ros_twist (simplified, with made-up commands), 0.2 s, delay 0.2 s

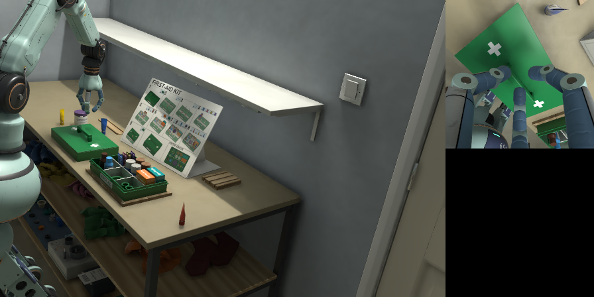R 392 301 137, -3 3 -100, 43 -90 -4, 27, tips 0 -22 147, 18 11 146, -19 11 146. Base. Camera -406 -1406 779, 63 68 -38, 77 -63 14

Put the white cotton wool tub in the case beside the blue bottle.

twist: {linear: {x: 0.055, y: 0.248, z: -0.026}, angular: {x: -0.05, y: -0.07, z: 0.68}}
gripper: {position: 0.027}
thumb: {thumb_x: 0.000, thumb_y: 0.000, thumb_z: 0.000}
index: {index_x: 0.000, index_y: 0.000, index_z: 0.000}
middle: {middle_x: 0.000, middle_y: 0.000, middle_z: 0.000}
cmd_vel: {linear: {x: 0.000, y: 0.000}, angular: {z: 0.00}}
